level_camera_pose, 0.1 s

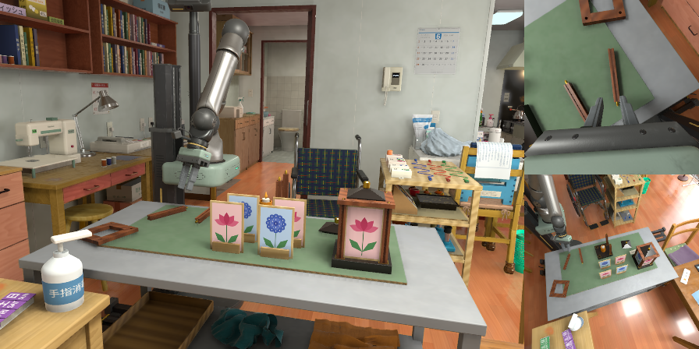R -239 303 1259, -24 92 -31, -76 2 65, 30. Base. Camera 395, 0 20 98, 100 -2 0
R440576565476592469424502565030 B500500500

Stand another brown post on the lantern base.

R438576565474591467422500563030
